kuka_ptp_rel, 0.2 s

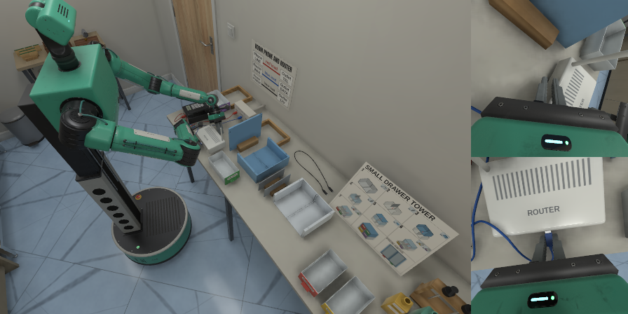R joints 60 5 -113 87 -147 63 86, 473 100 27, 36 14 -92, 35 -94 0, 14. L joints 31 27 -43 71 -105 62 -29, 625 142 53, 9 -62 -78, -71 -59 38, 11. Torso joints 877. Base. Camera 470 -987 1190, 13 62 -77, 97 -23 -2

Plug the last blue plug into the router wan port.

R: PTP_REL {A1 0.07, A2 -0.35, A3 0.05, A4 -0.54, A5 0.56, A6 0.00, A7 -0.54}
R: GRIP(0.4)
L: PTP_REL {A1 0.01, A2 -0.01, A3 0.00, A4 -0.05, A5 0.02, A6 0.01, A7 -0.03}
L: GRIP(13.9)
